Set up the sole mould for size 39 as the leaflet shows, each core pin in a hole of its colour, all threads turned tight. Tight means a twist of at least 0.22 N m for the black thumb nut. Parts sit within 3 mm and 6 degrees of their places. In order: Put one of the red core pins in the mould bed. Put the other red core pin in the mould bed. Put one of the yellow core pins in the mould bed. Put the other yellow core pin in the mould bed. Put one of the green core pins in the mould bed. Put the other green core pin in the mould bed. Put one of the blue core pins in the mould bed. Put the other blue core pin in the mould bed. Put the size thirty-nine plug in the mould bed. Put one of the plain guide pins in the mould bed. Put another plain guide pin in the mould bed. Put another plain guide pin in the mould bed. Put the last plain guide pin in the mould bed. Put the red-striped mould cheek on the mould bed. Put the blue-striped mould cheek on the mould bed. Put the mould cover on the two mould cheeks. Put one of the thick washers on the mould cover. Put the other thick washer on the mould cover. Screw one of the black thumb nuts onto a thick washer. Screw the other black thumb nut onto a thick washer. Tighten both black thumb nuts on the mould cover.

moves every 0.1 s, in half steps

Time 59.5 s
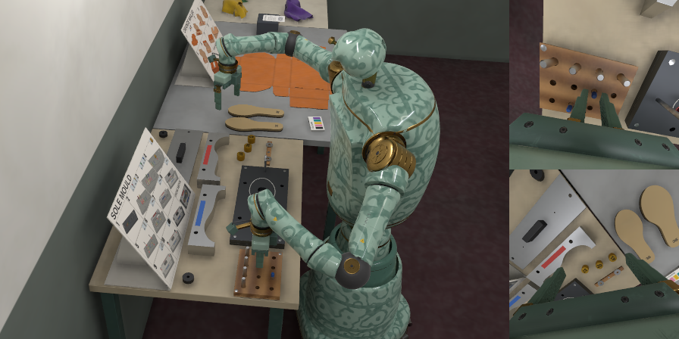C538 R485773699500600500552500585110e543731739 L514809536499600500508500600023e570767491

L500510500
L503504500
hold
hold
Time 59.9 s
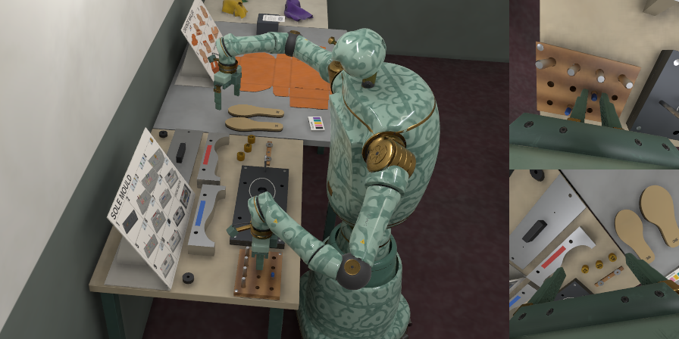C538 R485772699500600500552500585110e543731739 L514811536499600500508500600023e571767491

L500498500500500500477
hold
L500500500
hold
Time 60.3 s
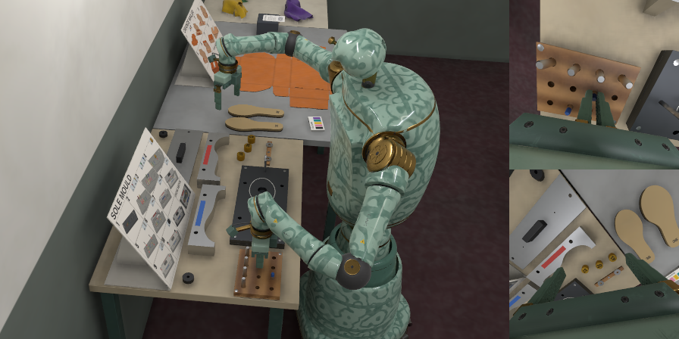C538 R485772699500600500552500585110e543731739 L514811536499600500508500600009e571767491

L500496500
L501482501
L504466507
L513464527
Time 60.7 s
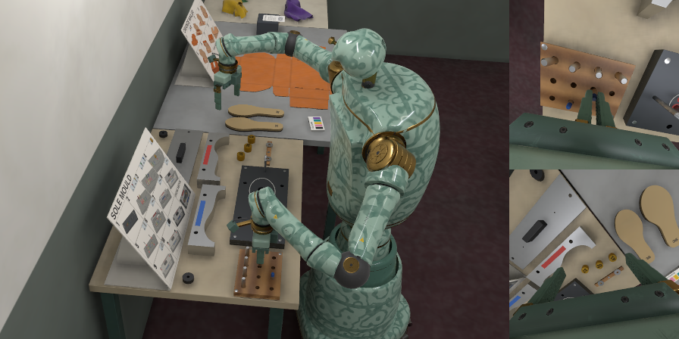C538 R485772699500600500552500585110e543731739 L514806537499600500508500600009e570765490

L525470549
L531476572e465498519
L529478587e452502532
L525478594e438496540
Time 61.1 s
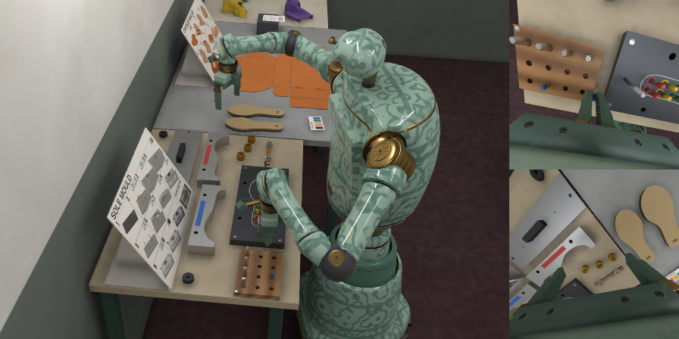C538 R485772699500600500552500585110e543731739 L520801554499600499508501600009e561764494

L520476597e430490546
L513476599e426488559
L504478599
L494484598
